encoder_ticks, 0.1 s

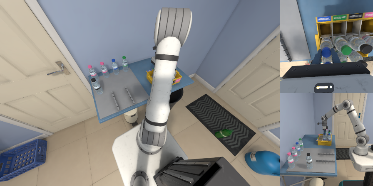R joints 40 26 99 0 54 -36, 473 -341 175, 1 0 -100, -6 -100 0, 30. Torso joints 529. Base. Camera -12 112 692, 52 -30 -80, -50 -86 0
2499,2344,3178,2050,2664,1635,30,529,0,0,2048

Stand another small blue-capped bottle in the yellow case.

2499,2350,3181,2050,2655,1635,50,529,0,0,2048
